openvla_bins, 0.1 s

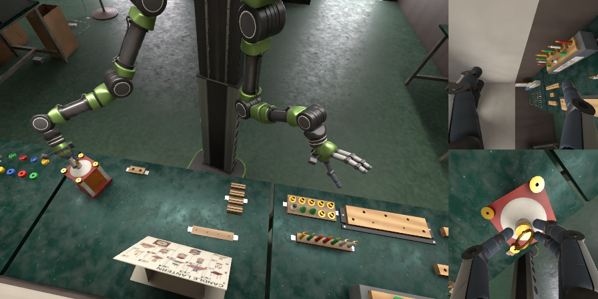R -715 66 1107, -3 58 81, -62 -65 44, 32, tips 0 -25 145, 12 24 147, -12 24 147. L 419 91 766, 59 73 -33, -11 48 87, 126, tips 0 75 145, 12 -74 147, -12 -74 147. Base. Camera 1176, 3 -58 -81

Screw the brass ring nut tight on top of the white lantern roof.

128 129 128 128 128 128 55 128 131 128 128 124 128 128 123 128 128 128 128 128 128 128 255 128 128 128 128 128 128 128 128 128 128 128 128
